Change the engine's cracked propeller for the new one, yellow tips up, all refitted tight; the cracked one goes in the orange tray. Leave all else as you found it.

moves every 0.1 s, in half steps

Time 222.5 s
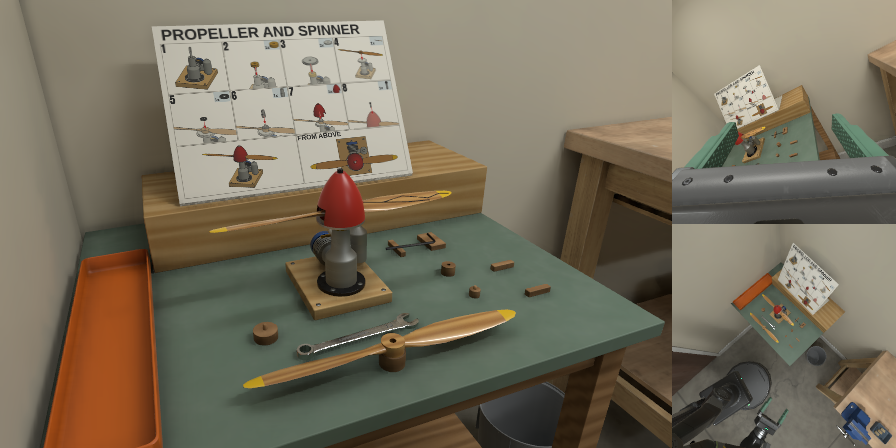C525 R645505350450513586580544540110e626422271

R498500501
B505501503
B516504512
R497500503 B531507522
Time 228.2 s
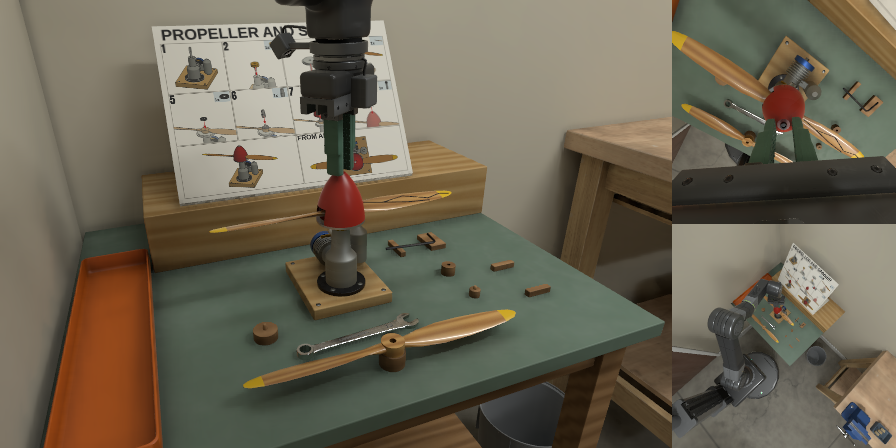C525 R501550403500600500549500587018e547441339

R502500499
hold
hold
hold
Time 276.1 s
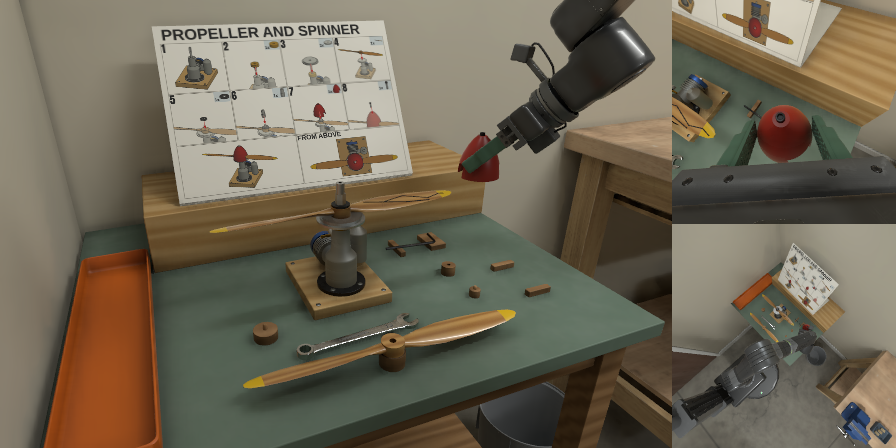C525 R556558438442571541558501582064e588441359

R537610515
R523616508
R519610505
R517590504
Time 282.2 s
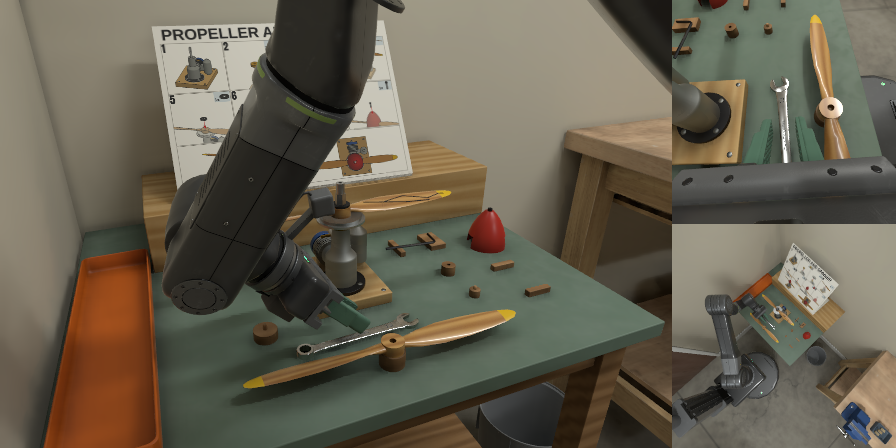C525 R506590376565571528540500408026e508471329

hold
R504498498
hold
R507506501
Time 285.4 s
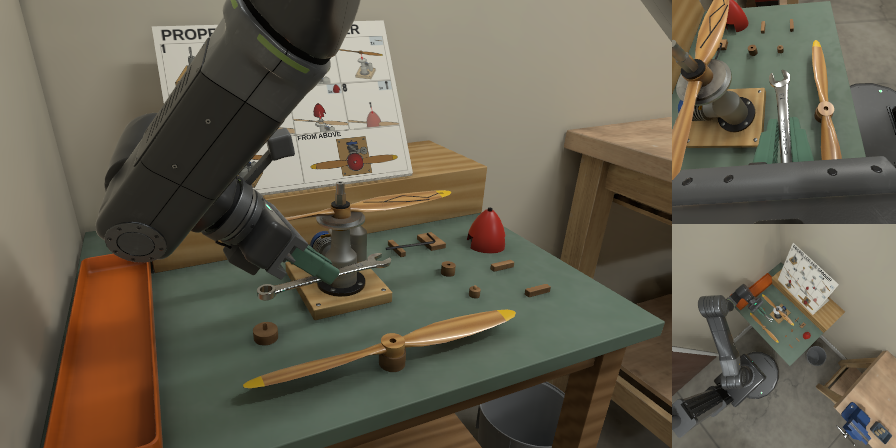C525 R498572375566568531542501409012e511464325

R439414521502486499500
R438430537499480503500
R449458543495478504500
R465482541495480504500
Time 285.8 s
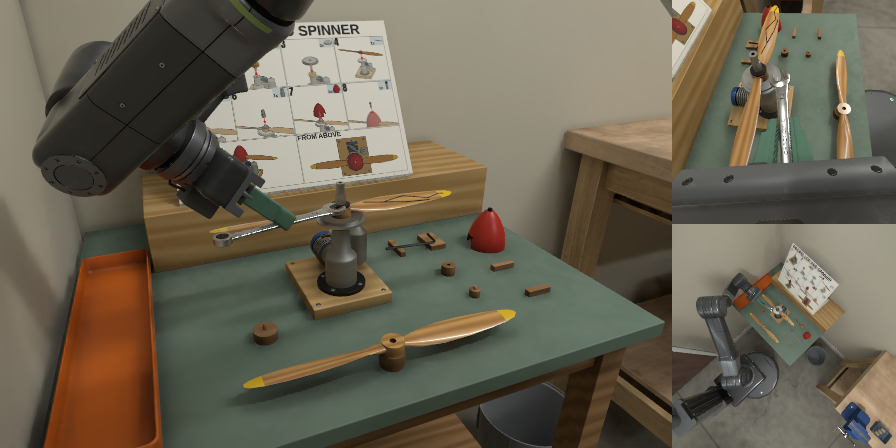C525 R484558383560570539554500416012e512462324

R488496533497486503500
R506502524
R512502512
hold
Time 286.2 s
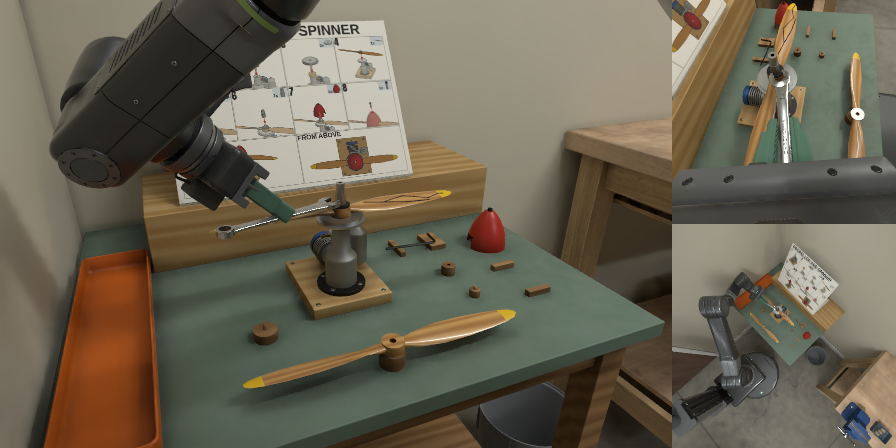C525 R484558388558571541558500418012e513462326

hold
hold
R503498501
R504498505
R508498508
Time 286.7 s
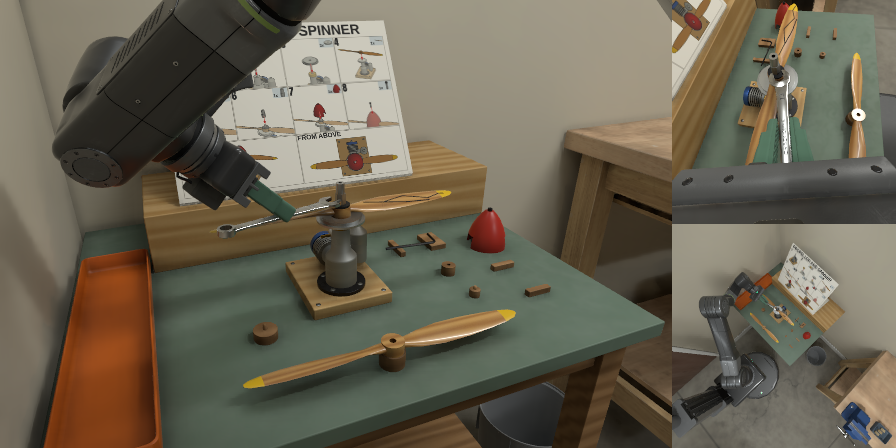C525 R484558388558571541558500418012e513462327

R508498508500498500500
R509498505
hold
R505496502
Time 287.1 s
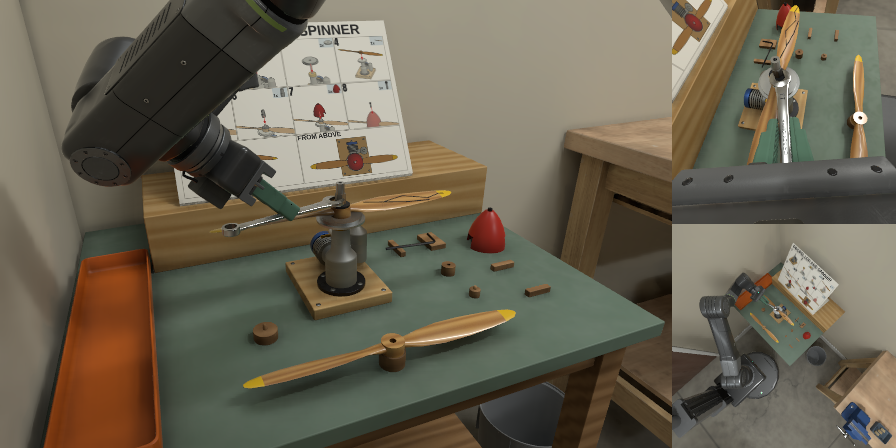C525 R485558390558571541558500419012e514461327

R505496502
hold
R504498498
R504498498
hold
R506498500
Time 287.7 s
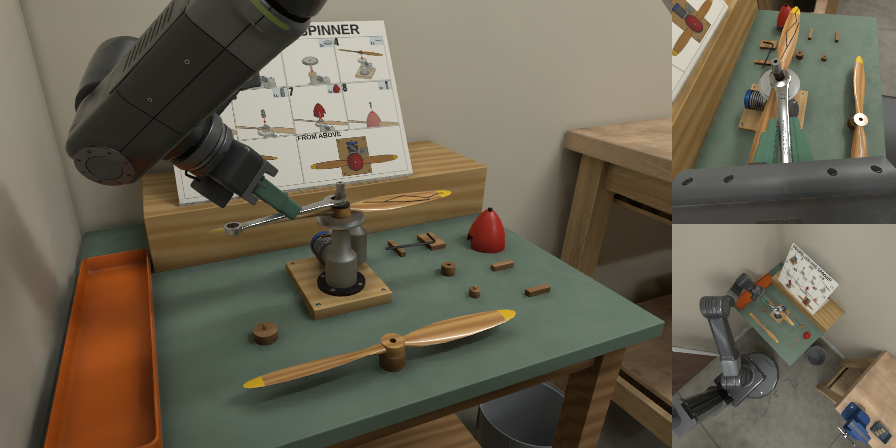C525 R486558390558571541559500419012e514461327

hold
R507498501
R506498504
R507498506
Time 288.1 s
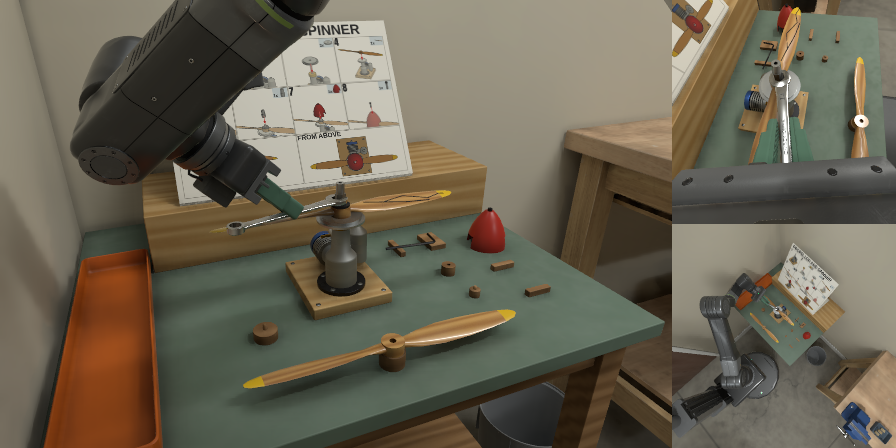C525 R486558391557571542559500419012e515461328

R508498508
R507498506
hold
hold
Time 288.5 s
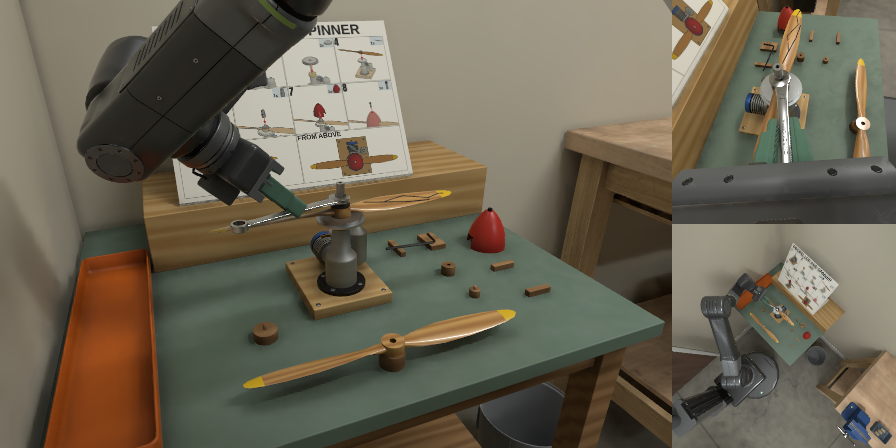C525 R487558392558571541559500419012e515461329

R508498492500488500500
R514498487500476500500
R517496484501470502500
R521496483499470498500
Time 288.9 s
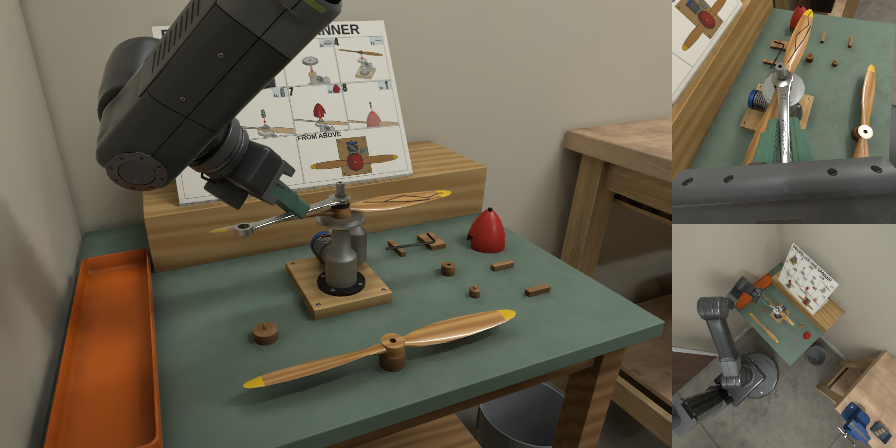C525 R488558391552571548567501426013e518456326

R523496482499470498500
R525496481499470498500
R525496483499470498500
R526496485498472496500
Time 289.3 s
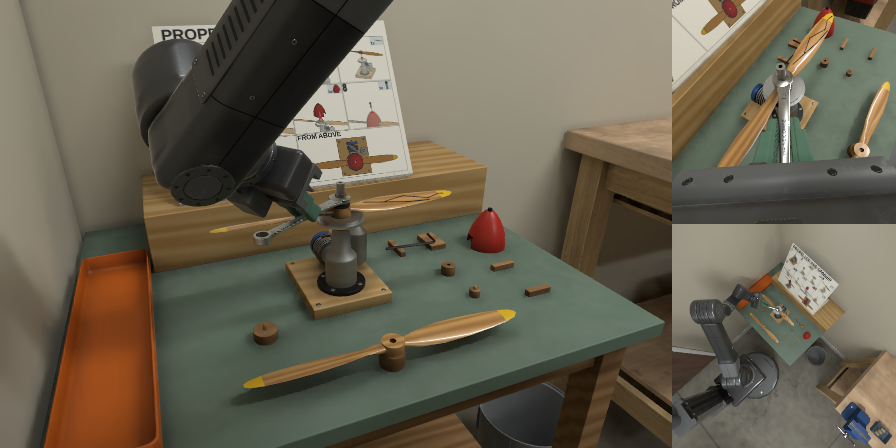C525 R492558388537571560584501446013e524449322

R525496487499472498500
R524496490499472498500
R523498493499472498500
R521498493502472499500
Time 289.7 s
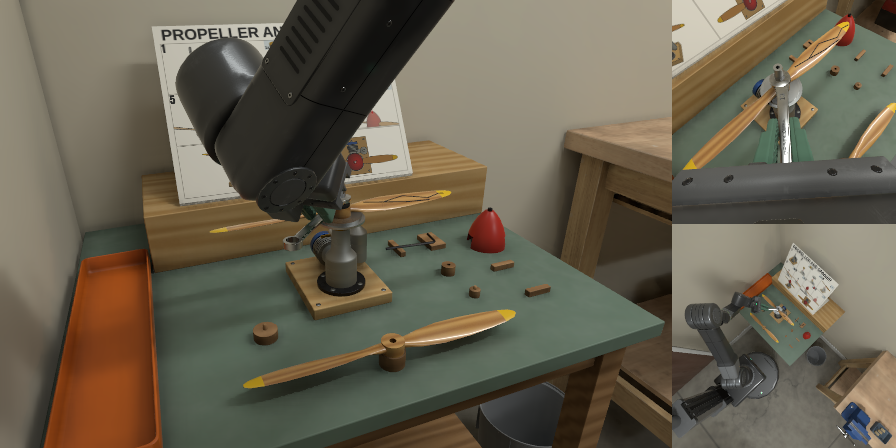C525 R496558386524571566594500466012e530444320

R522498495500472500500
R520500496500472500500
R514500496500484500500
hold
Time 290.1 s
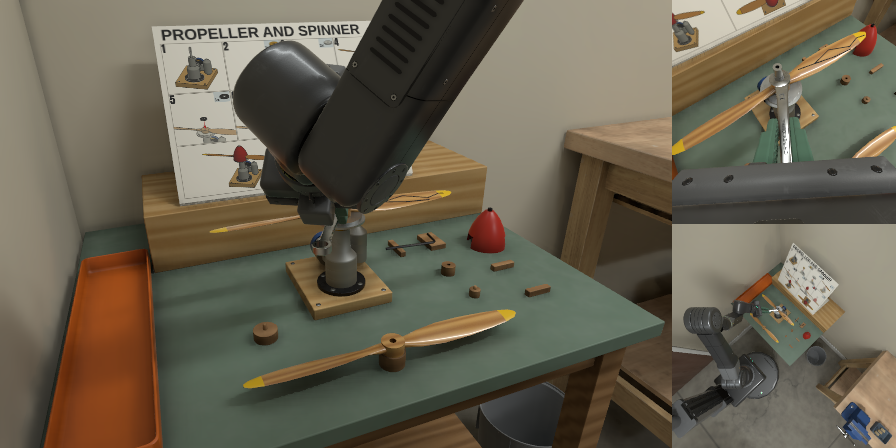C525 R499558385511570570599500484012e536440321

hold
R505498487
R507498475
R509498470
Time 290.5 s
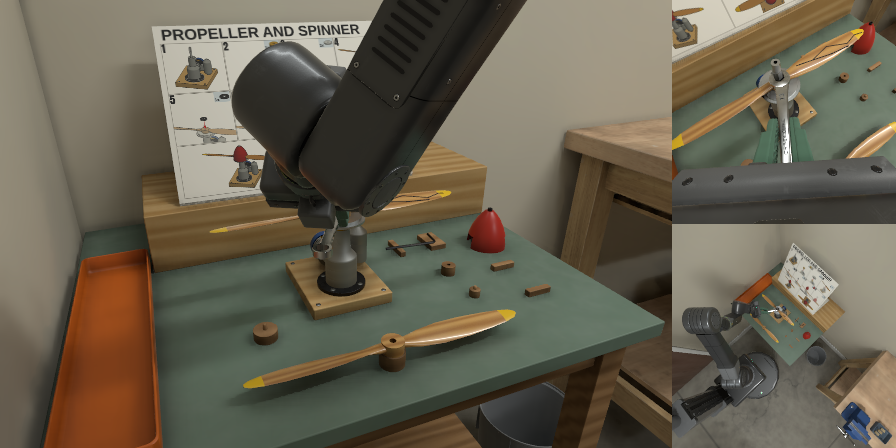C525 R500558382511570570599500484012e536440319

R511500469500506500500
R517506469501522502500
R525518468501538502500
R527542476501554502500
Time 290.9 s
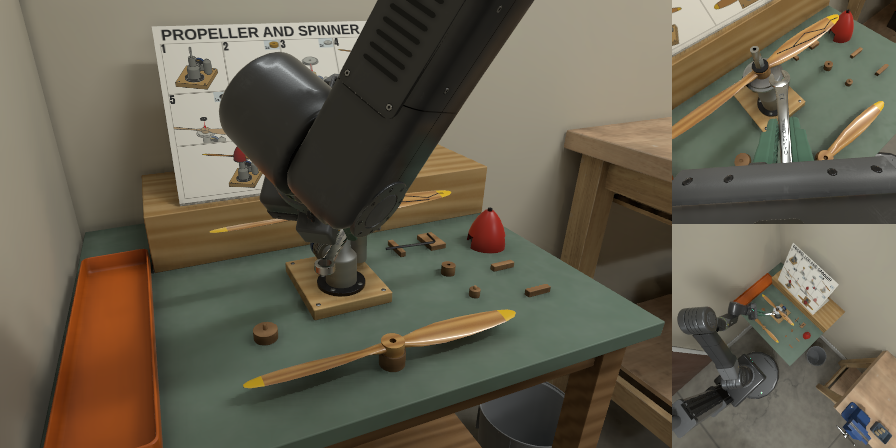C525 R503560376521570568595501469012e533441315

R522566486498566501500
R517590504496572500500
R513602516496572502500
R511598517498566501500
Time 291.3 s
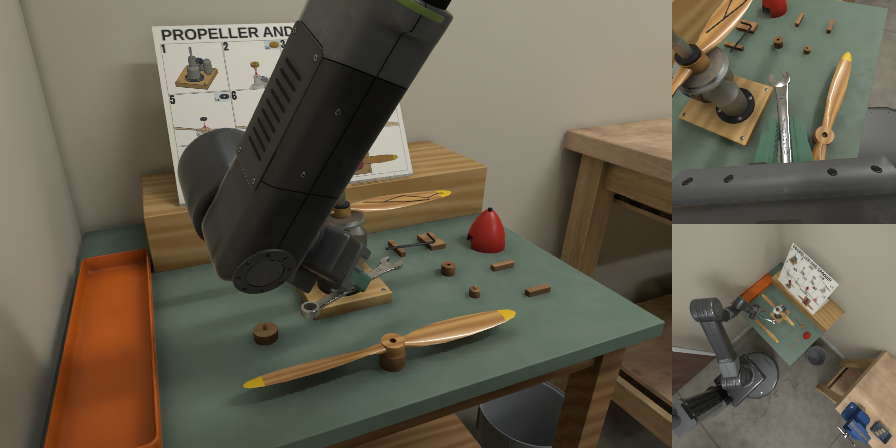C525 R506575375548571551572501431012e516458322

R510584509499556498500
R509562501501538497500
R506542500502522499500
R504528498500510500500
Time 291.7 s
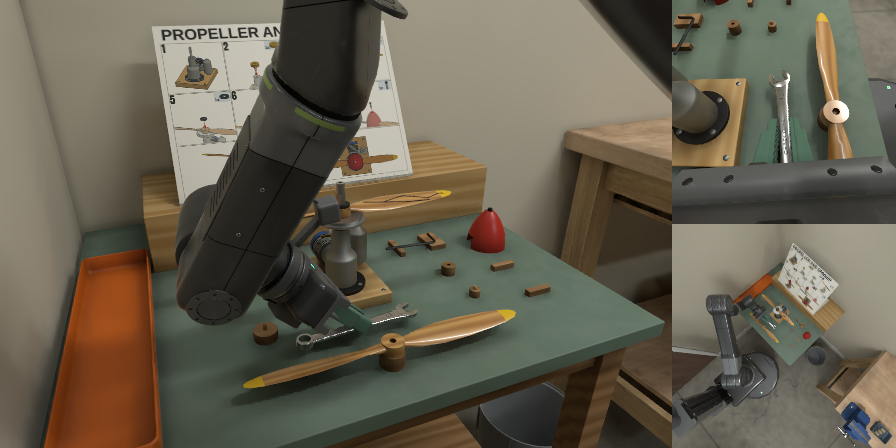C525 R508593377564571530542500409012e507472330

R502522499
R504512498
R502502499
R502498499501500502500
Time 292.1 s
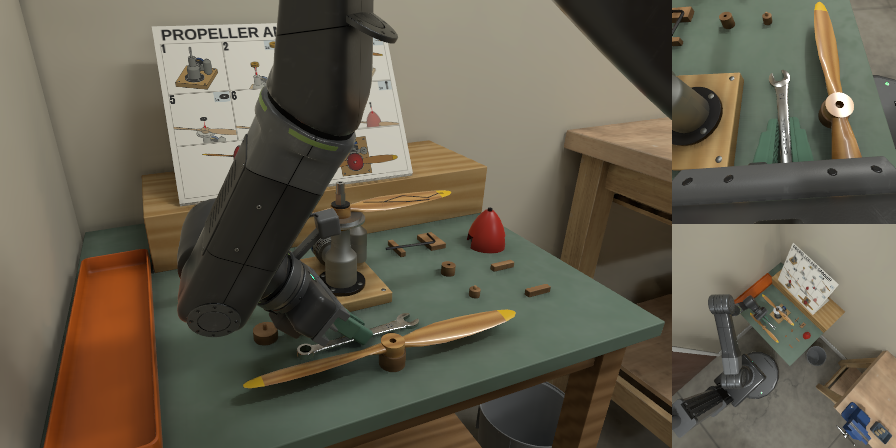C525 R508596377565570529541500409012e505475331

hold
hold
R502500499500500500515
R502500499500500500513
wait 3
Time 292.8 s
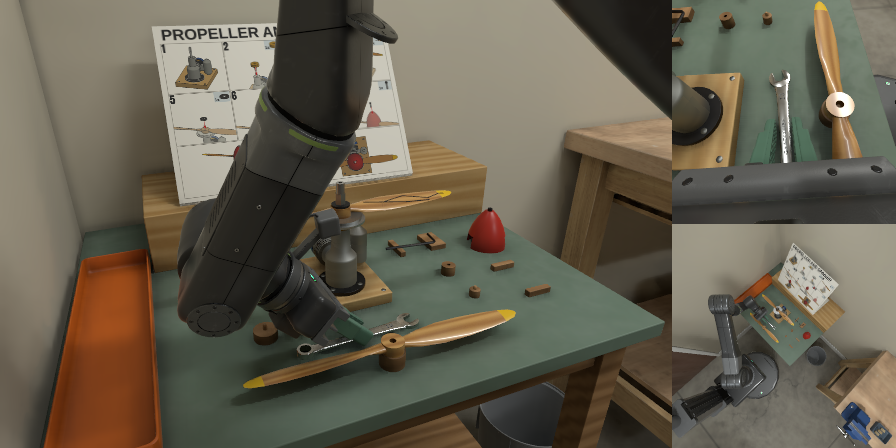C525 R508596377565571529541500409027e505475331

hold
hold
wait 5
R502494499
R498474496501504502500
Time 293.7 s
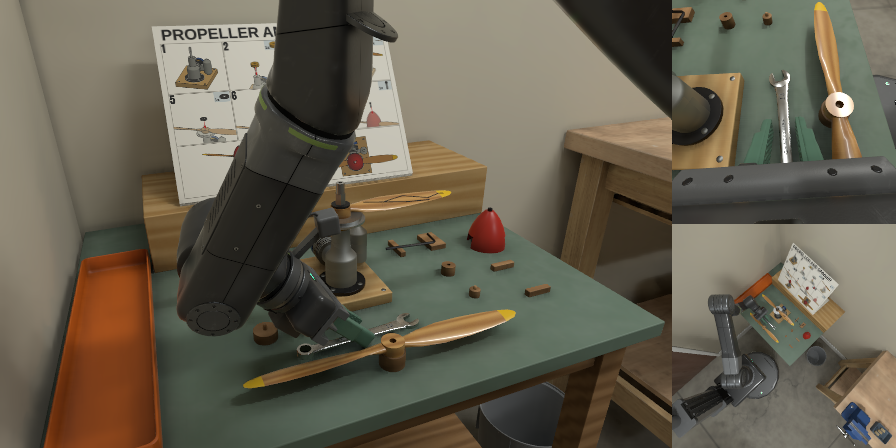C525 R508596377565571529541500409025e505475331

R496452495503512507500
R494442492512538523500
R495444489521568539500
R495452489523588545500
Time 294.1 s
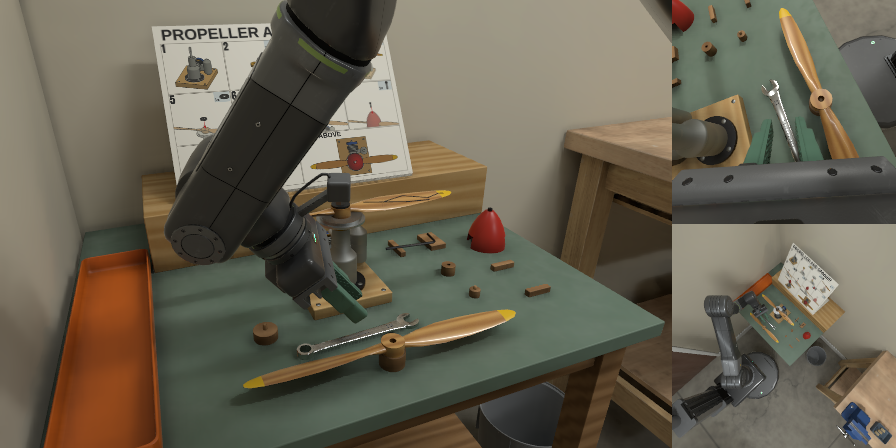C525 R506584375557581515504515401025e513464331

R495458487522596541500
R489462489521600535500
R484462492519602531500
R478458500521602528500
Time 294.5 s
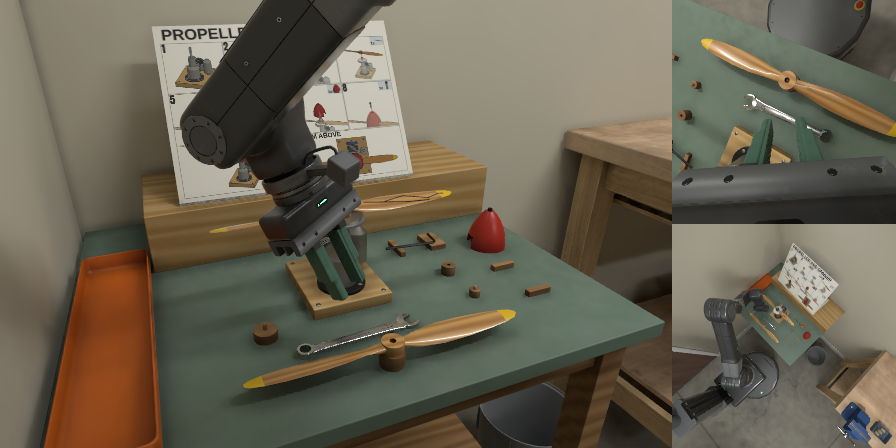C525 R504577373540592495440522423025e525454334

R477454507519604525500
R476452515517604519500
R475448523515604515500
R476444532514606513500
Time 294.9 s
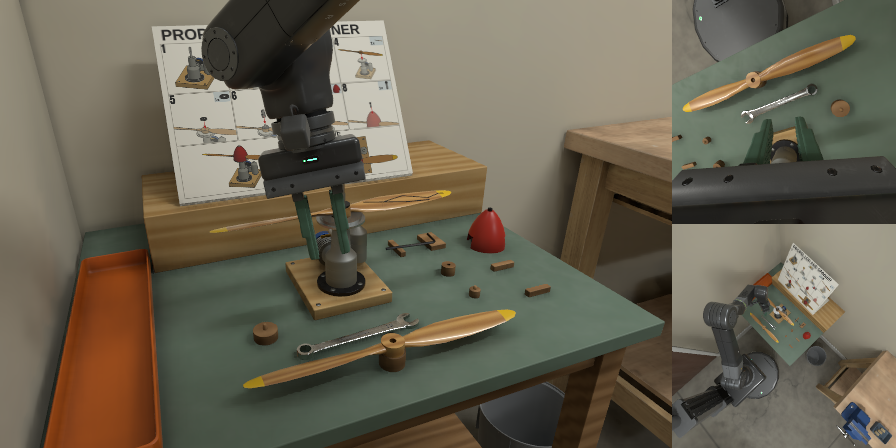C525 R497565377515598486401515501025e534446335

R481442536514606512500
R485444541514606507500
R492444547513608505500
R498448551510608504500
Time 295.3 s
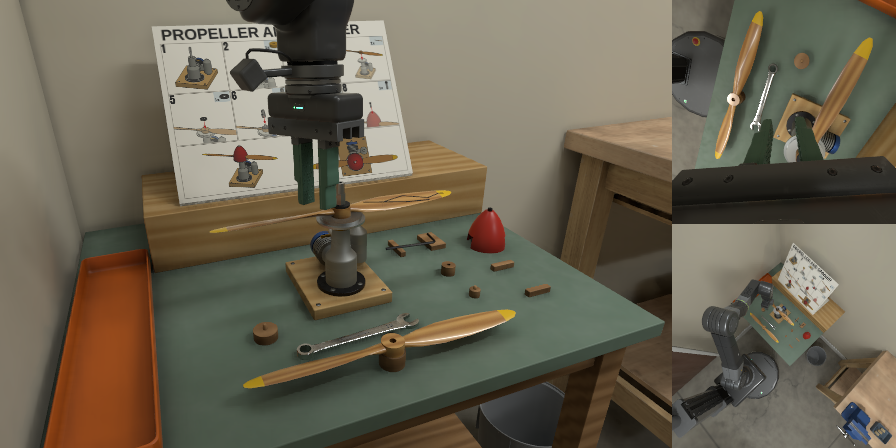C525 R494553387499600490432507573025e542441335

R506454550510608502500
R512466549509608501500
R518478549507606497500
R527496543504602494500
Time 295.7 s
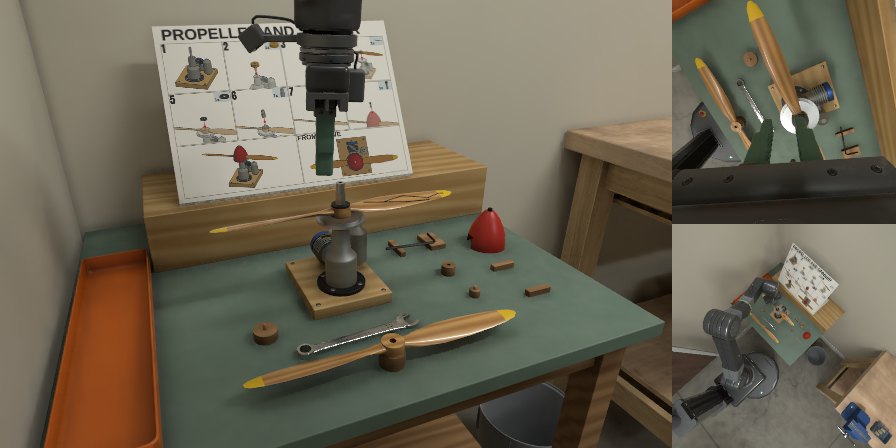C525 R497547398496600498505502600025e547439336

R530510535501594493500
R527520523501572493500
R521522513502546495500
R510514504501520497500
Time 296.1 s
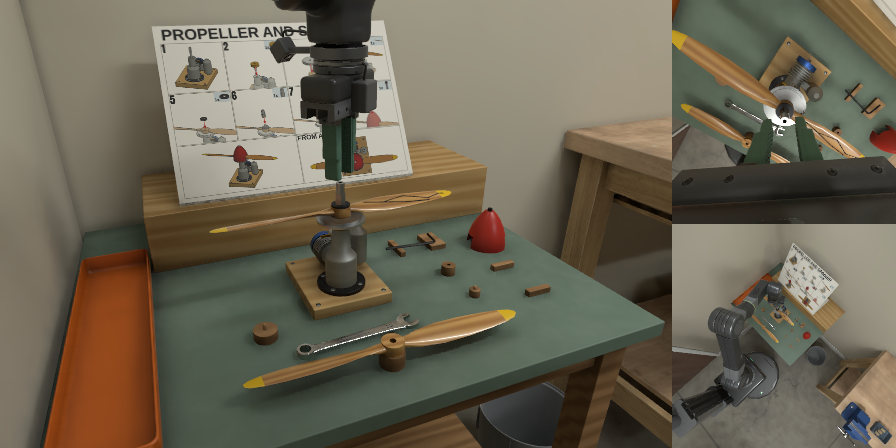C525 R502552403500600500549500587025e546441339

R504504500500506500500
hold
hold
R501510497500498500495
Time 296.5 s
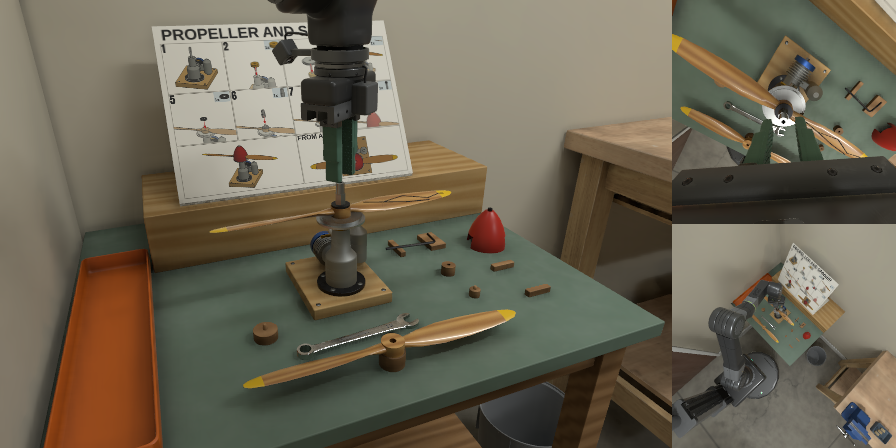C525 R502552403500600500550500587025e546441340

R501522497
R501524497500500500500
R502518499
R502508499
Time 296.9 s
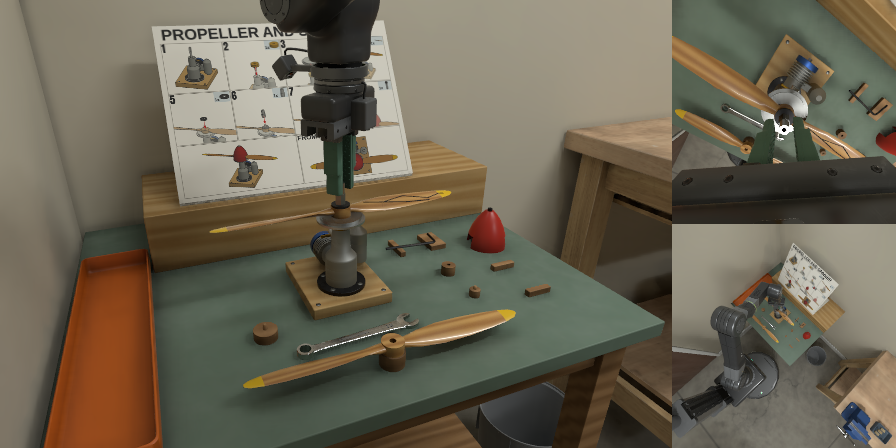C525 R501557403500600500550500587020e544443341

R502502499
hold
R502498499500500500479
hold
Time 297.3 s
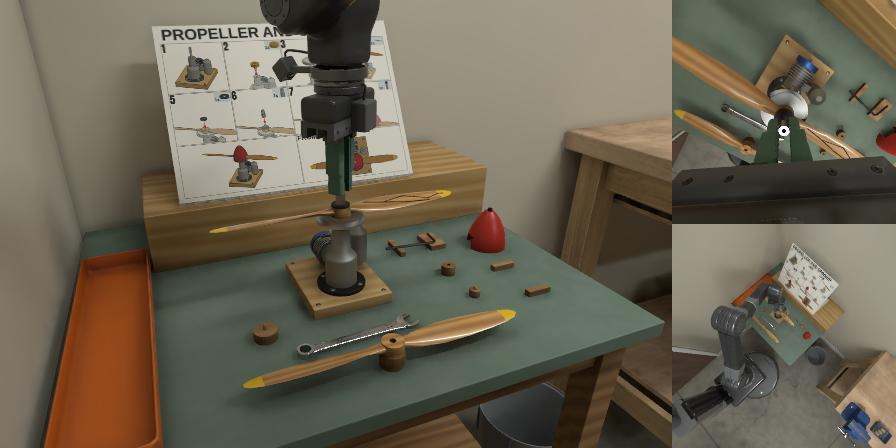C525 R501557403500600500550500587011e544443341

hold
hold
R502498499500476500500
R502498499500432500500
R502498499500400500500
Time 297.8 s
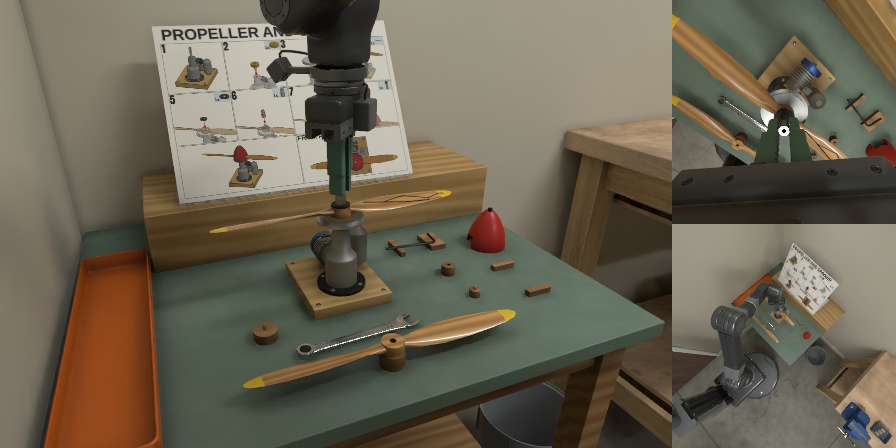C525 R501557403500600500529500596011e544443341

R502498499500390500500
R502498499500388500500
R502498499500388500500
R502498499500388500500
